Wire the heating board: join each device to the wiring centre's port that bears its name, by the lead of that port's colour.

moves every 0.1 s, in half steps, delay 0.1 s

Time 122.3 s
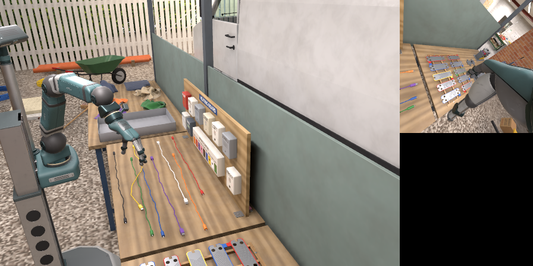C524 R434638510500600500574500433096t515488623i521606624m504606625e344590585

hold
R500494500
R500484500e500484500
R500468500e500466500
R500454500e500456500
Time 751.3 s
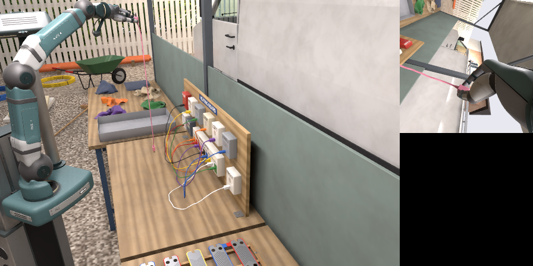C524 R429529624589535528481472594004t516533624i516559625m506545563e345564522

hold
hold
hold
hold
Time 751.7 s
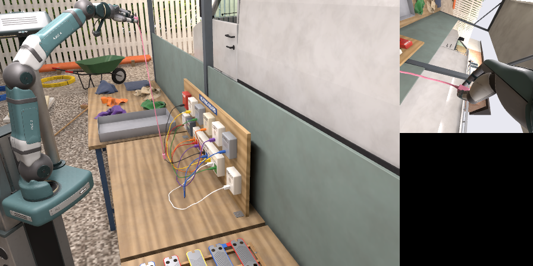C524 R429529624589535528481472594004t516533624i516559625m506545563e345564522

hold
hold
hold
hold
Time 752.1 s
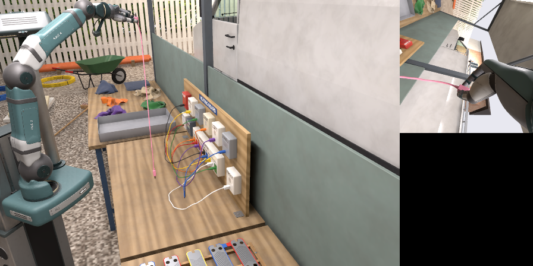C524 R429529624589535528481472594004t516533624i516559625m506545563e345564522

hold
hold
hold
hold
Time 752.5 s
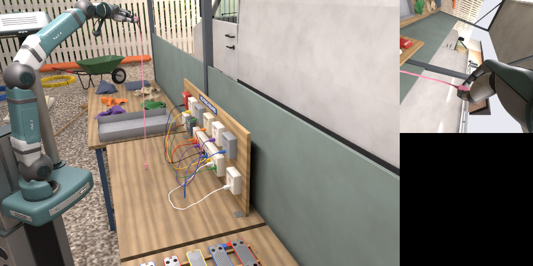C524 R429529624589535528481472594004t516533624i516559625m506545563e345564522

hold
hold
hold
hold
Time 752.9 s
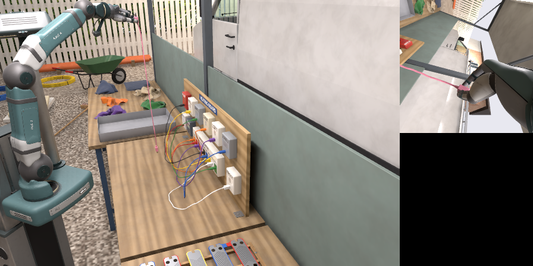C524 R429529624589535528481472594004t516533624i516559625m506545563e345564522

hold
hold
Rt500508498
hold
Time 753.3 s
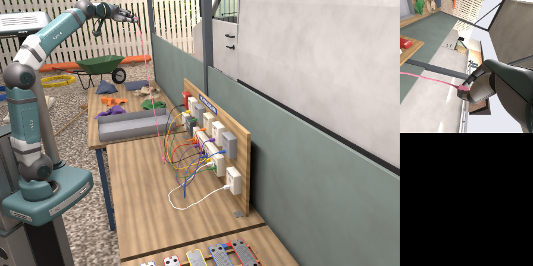C524 R429529624589535528481472594004t516533624i516559625m506545563e345564522

hold
hold
hold
hold
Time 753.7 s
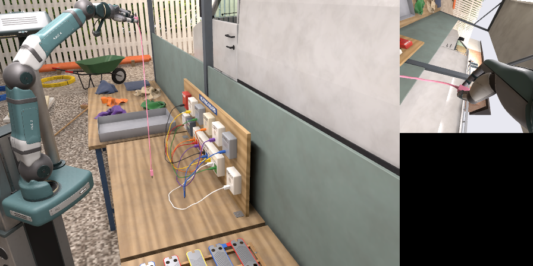C524 R429529624589535528481472594004t516533624i516559625m506545563e345564522

hold
R501500496
R507500479495504503500
R515500460491508504500
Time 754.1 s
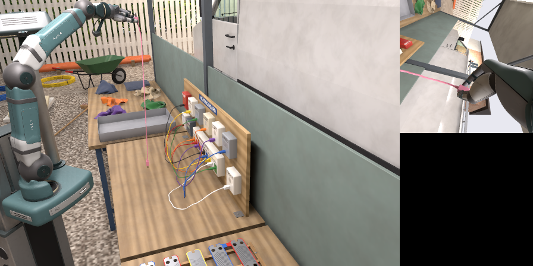C524 R429529623589535528481472594004t516533624i516559625m506545563e345564522

R520502445489510506500
R522504437486512507500
R526508426485514511500t501509498i501490497
R532510419483516513500t501511497i502489496
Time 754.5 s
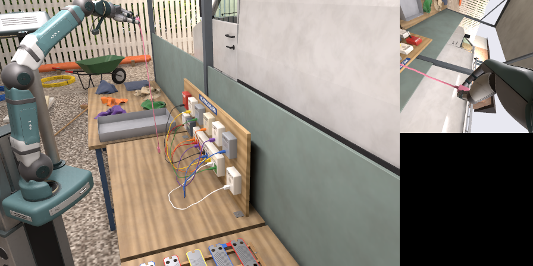C524 R433530613589541519488479597004t516533624i516559625m506545563e344564520

R533512413483518513500t501513496i502487495
R533516411483518515500t502515496i503485495
R532516409483520515500t502517495i503484494
R534518409483520515500t502518494i503482493
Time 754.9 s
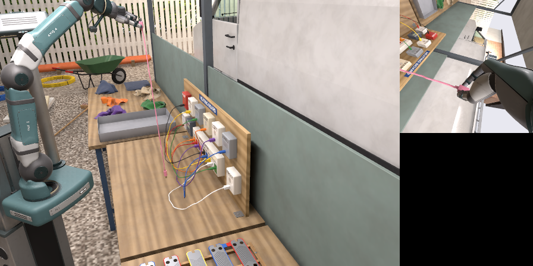C524 R439533595586550503502490600004t516533624i516558625m506545563e344564520

R533522411485520515500
R531524411485520515500
R529528410485520513500
R529532410487520514500
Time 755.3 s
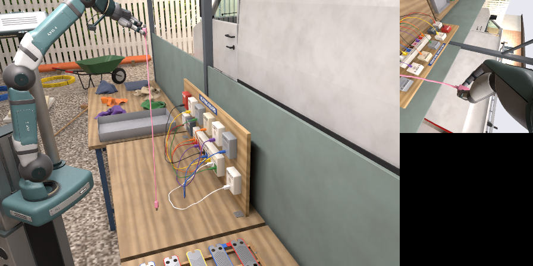C524 R445539574579559483518504598003t516533624i516558625m506545563e346564520

R527536412486520516500
R526540416488520518500
R525544421490518518500
R522546427490518518500
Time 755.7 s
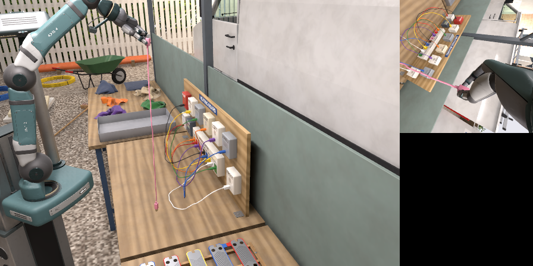C524 R450546558570565470528514595003t516533624i516558625m506545563e347564519

R516548434492516519500
R512550445494514517500
R505552458495510515500
R496550471495506515500
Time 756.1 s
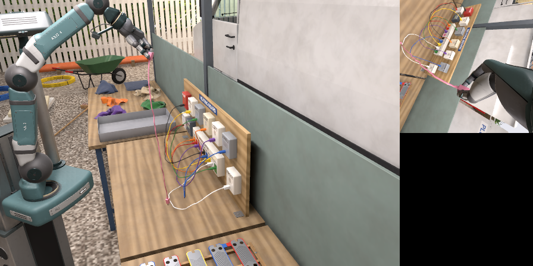C524 R453556545557571459536523590003t516533624i516558625m506545563e348564519

R484546490495502515500t502515495i503485494
R474542509497496516500t501513496i502486495
R467536522497494514500t500507498i501492497
R463532529497492514500t500508498i501491497
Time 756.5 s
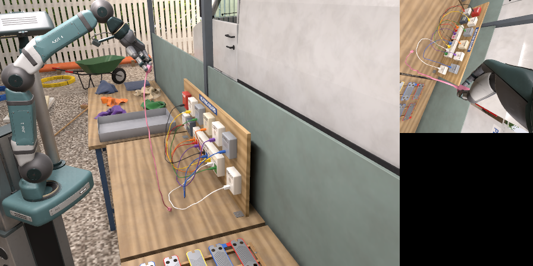C524 R449568543548576456534531589003t516533624i516559625m506545563e344564518

R460530534497490512500
R457532540497490512500
R454536543497488512500i501492498
R454542545497488512500t501510497i502490497
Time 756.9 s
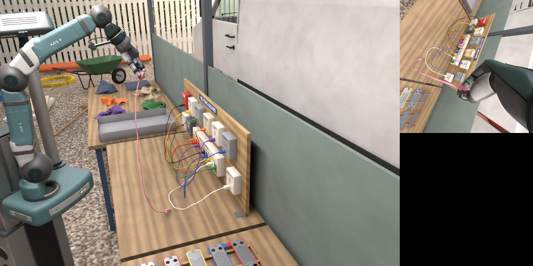C524 R441574549544579457526535590004t516532625i516559625m506545563e341564517

R451550547497488512500t501512496i502488496
R449554548497486514500t501514496i502486495
R444558553495486515500t502515495i503484494
R442562559495484513500t502517494i503482493
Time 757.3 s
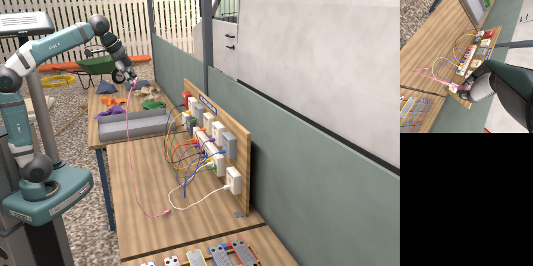C524 R431584558542581459514539591004t516533624i516559625m506545563e337564514

R442566561497484512500t502518494
R443568564498484510500
R449570567498484508500
R454572572501484504500
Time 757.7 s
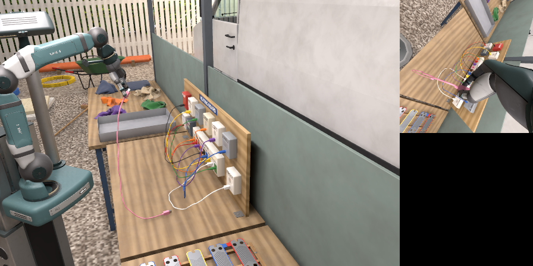C524 R419600571539584462498542591003t516533624i516559625m506545563e335564511

R457570575504484501500
R458570573507484497500
R458570573509486496500
R460570573511486496500
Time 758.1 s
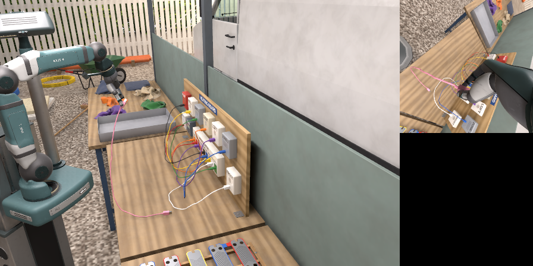C524 R412613584542585468488541591003t516533624i516559625m506545563e336564511

R461572576513488495500
R462572574513488495500
R464572572513488495500
R466574573515490495500
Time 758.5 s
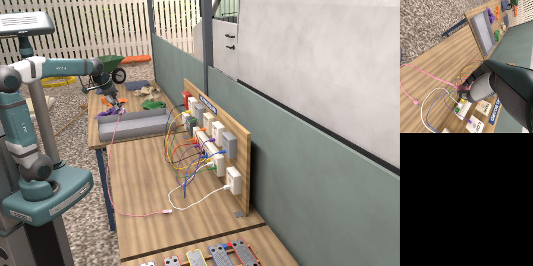C524 R404630600548585480480533592003t516533624i516559625m506545563e339564513

R470576573515492497500
R472576572513492497500
R475578570513494499500
R477578569513494499500
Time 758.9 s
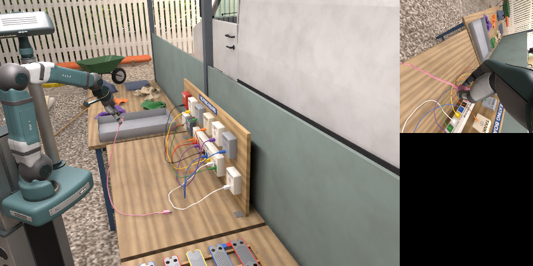C524 R398646615551585491475525594003t516533624i516559625m506545563e344564522

R481580570513496499500
R483580568512498501500
R487582569512498501500
R492582568512498501500
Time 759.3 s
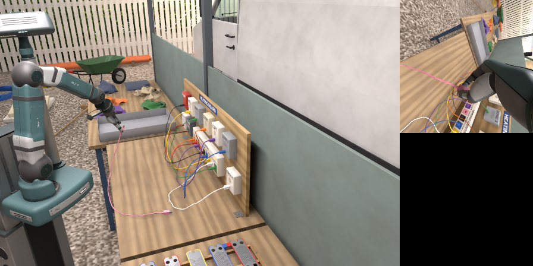C524 R395663629551586498473518595003t516533624i516559625m506545563e349567537

R494584566510500500500
R496584565510502502500
R499586563510502502500
R503586562510504502500
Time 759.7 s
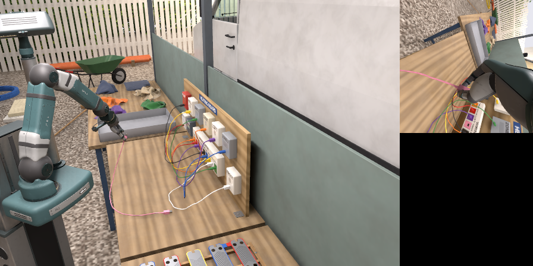C524 R394681643550587504473511596003t516533624i516559625m506545563e355574554

R509586561509504504500
R516586561507506504500
R522582558507506504500
R527578555507508504500
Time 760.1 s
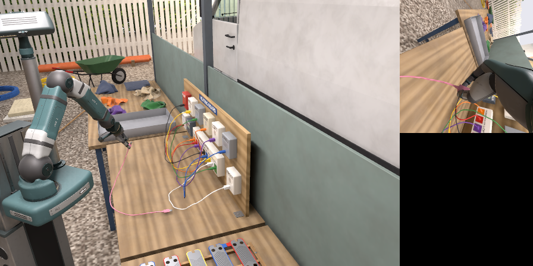C524 R396697654548588506476507597003t516533624i516559625m506545563e360583567

R531574547507510504500
R534568540505510503500
R536562534503510503500
R537558528503510503500
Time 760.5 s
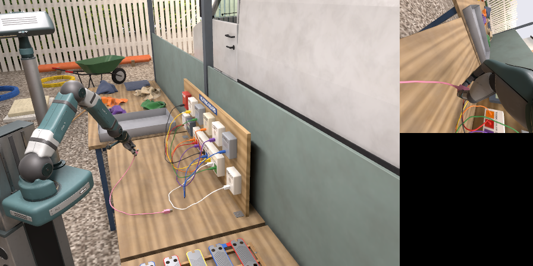C524 R402713664546589506481503598003t516533624i516559625m506545563e365597579

R536554524503508503500
R536548522502508502500
R535542518501508504500
R532538513502508502500t501514496i503484494
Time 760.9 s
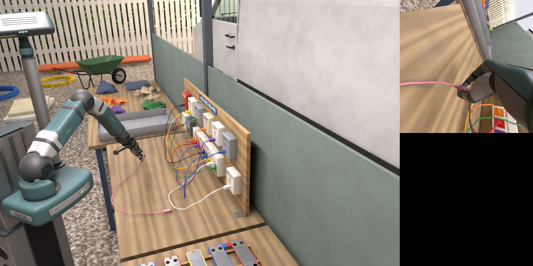C524 R409725669543590505488501599003t516533624i516559625m506545563e370609585

R519522508t500509497i502489496
R508508502502502500500t500507498i502491497
Ri501491497
hold
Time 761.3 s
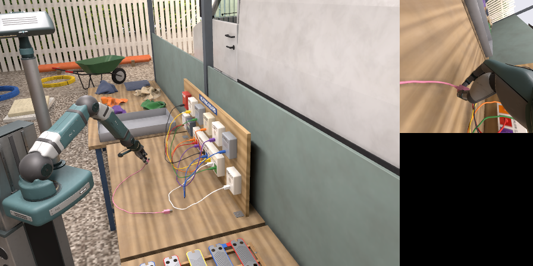C524 R413730671542591504491500600004t516532624i516558625m506545563e373615587

R500500500i501492497
R503514503499504504500t500507498i501493498
R509528506500508508500i501494498m500500501
R515532507500510508500t501506499m500500502
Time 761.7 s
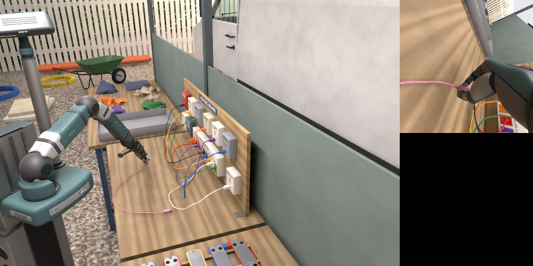C524 R414732671540591503494500600004t516532624i516559625m506545563e374618588

R517528508t501505499i501495499
R517524508500502500500m500500502
R517520506501498496500m500500502
R515516507502492490500
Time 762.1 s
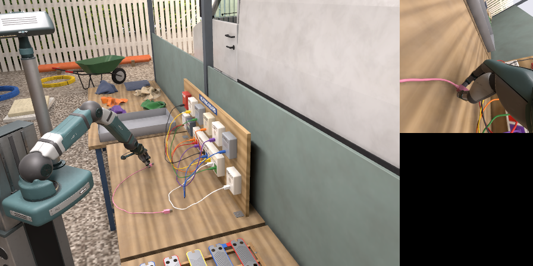C524 R417737673538592501497500600005t516532625i516559626m507545564e375622590

R509514504501486484500m500499502
R507508506501478478500
R503506505500474473500
R501506504500474471500m500500501
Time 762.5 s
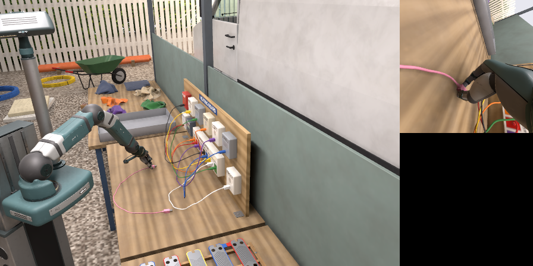C524 R420740674548588506488500599004t516532625i516559626m507544567e376626590

R500506502500474471500i500496499
R500504502500476469500
R500504502500476469500t501506498i500495498
R500504502500478469500t501507498i501494498m500500499
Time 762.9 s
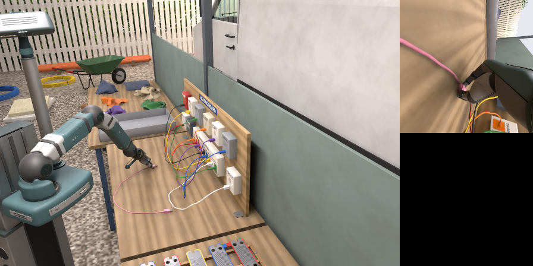C524 R420740676563576516470505595004t516532625i516559626m507544567e375627591

R498506500500480471500t501505499i501496499
R498504500502482472500
R500504502504482472500t501506499i501495499
R500504500503484474500t501507498i501494498
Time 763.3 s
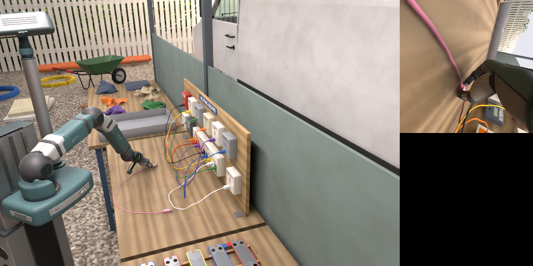C524 R420740676575560527457512590004t516532625i516559626m507544567e375629592

R498504500501488478500t500505499i500496499
R498502500501492486500m500500501
hold
hold
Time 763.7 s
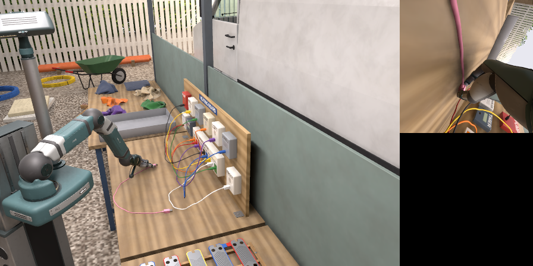C524 R420741677580548535452518586005t516532625i516559626m507544567e375632593

R503474495500502502500t501507498i501494498
R507448487502504502500t501509497i501492497m500501499
R511428478502506502500t501510497i501490496m500500497
R517420469501506504500t501508498i501491497
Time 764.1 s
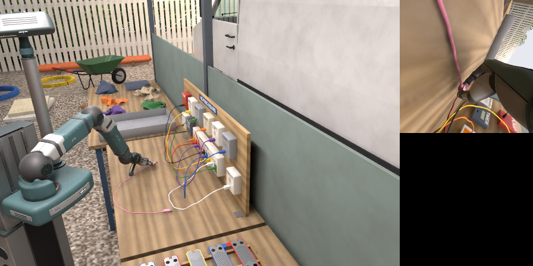C524 R421734675581548534453517586004t516533624i516559626m507544567e374623590

R526418465501510504500t501509498i501490497m500500497
R537422461501512504500t501511497i502489496m500501498
R555432465501514504500t501510497i501491497
R571442472501516504500t501508498m500501499
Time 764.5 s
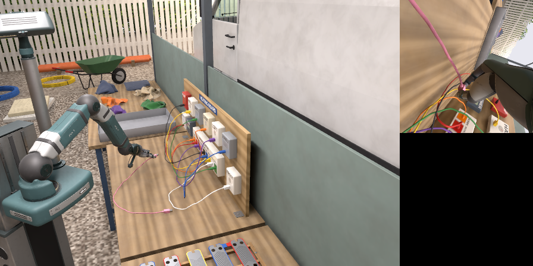C524 R427717668581550529458515590004t516533625i516559625m507545564e376609583

R583456485501516504500i501492498
R591468497501516504500
R594478508502514502500
R595486514500512500500t501509498i502490497
